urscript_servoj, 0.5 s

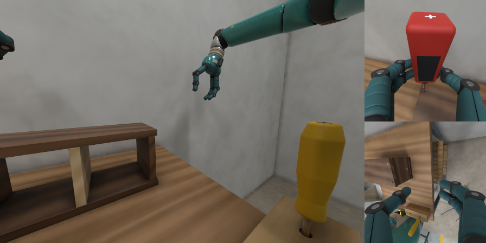R joints 130 91 -102 74 -47 89 -80, 531 -390 261, 2 42 -91, -2 -91 -42, 54, tips 0 -36 145, 12 35 147, -12 35 147. L joints 145 62 -105 127 -129 85 23, 572 135 303, 88 17 -45, 20 -98 0, 35, tips 0 27 145, 12 -25 146, -12 -25 146. Torso joints 406. Base. Camera 175 -52 214, 82 -56 -14, -57 -83 0
servoj([2.2706, 1.5857, -1.7760, 1.2839, -0.8183, 1.5598, -1.3950]) # right
rq_move(146) # right
set_thumb([0.000, -0.036, 0.145]) # right
set_index([0.012, 0.035, 0.147]) # right
set_middle([-0.012, 0.035, 0.147]) # right
servoj([2.5259, 1.0785, -1.8333, 2.2249, -2.2497, 1.4861, 0.4036]) # left
rq_move(184) # left
set_thumb([0.000, 0.027, 0.145]) # left
set_index([0.012, -0.025, 0.146]) # left
set_middle([-0.012, -0.025, 0.146]) # left
set_torso([0.406])
set_base([0.000, 0.000, 0.0000])

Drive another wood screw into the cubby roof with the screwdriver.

servoj([2.2701, 1.5833, -1.7760, 1.2810, -0.8178, 1.5604, -1.3956]) # right
set_index([0.012, 0.036, 0.147]) # right
servoj([2.5119, 1.0753, -1.8381, 2.2276, -2.2647, 1.4862, 0.4138]) # left
rq_move(214) # left
set_thumb([0.000, -0.009, 0.129]) # left
set_index([0.012, 0.004, 0.133]) # left
set_middle([-0.012, 0.005, 0.133]) # left
